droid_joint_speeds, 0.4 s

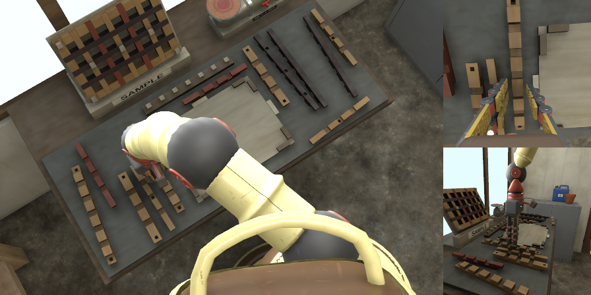R joints -43 32 39 85 0 24 20, 439 378 74, 0 -1 -100, 38 -92 0, 36. Torso joints 410. Camera 73 236 1479, 28 -3 -96, -15 -99 -1

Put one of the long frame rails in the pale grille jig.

[-0.02, 0.02, 0.00, -0.02, -0.01, 0.01, 0.01, 0.73, 0.000]
